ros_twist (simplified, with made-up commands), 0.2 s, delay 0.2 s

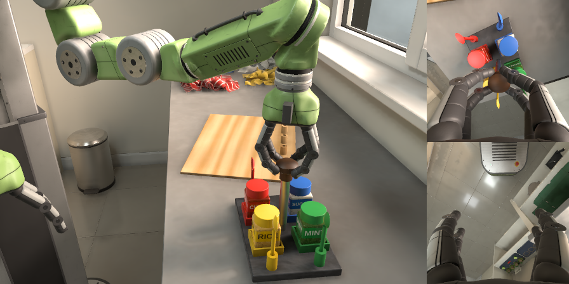R 382 -68 138, 0 0 -100, 0 100 0, 126, tips 18 -74 147, 18 74 147, -18 74 147, -18 -74 147. L 551 371 168, 0 0 -100, 86 51 0, 7, tips 22 9 144, 18 -14 145, -18 -16 145, -18 20 146. Base. Camera 900 -95 508, -68 57 -46, 65 76 -2

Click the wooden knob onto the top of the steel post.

right_twist: {linear: {x: 0.002, y: 0.002, z: -0.001}, angular: {x: 0.00, y: 0.00, z: 0.00}}
right_gripper: {position: 0.126}
right_thumb: {thumb_x: 0.000, thumb_y: 0.000, thumb_z: 0.000}
right_index: {index_x: 0.000, index_y: 0.000, index_z: 0.000}
right_middle: {middle_x: 0.000, middle_y: 0.000, middle_z: 0.000}
right_ring: {ring_x: 0.000, ring_y: 0.000, ring_z: 0.000}
left_twist: {linear: {x: 0.000, y: 0.000, z: 0.000}, angular: {x: 0.00, y: 0.00, z: 0.00}}
left_gripper: {position: 0.025}
left_thumb: {thumb_x: 0.000, thumb_y: 0.020, thumb_z: 0.006}
left_index: {index_x: 0.000, index_y: -0.028, index_z: 0.011}
left_middle: {middle_x: 0.000, middle_y: -0.031, middle_z: 0.006}
left_ring: {ring_x: 0.000, ring_y: 0.025, ring_z: 0.005}
cmd_vel: {linear: {x: 0.000, y: 0.000}, angular: {z: 0.00}}
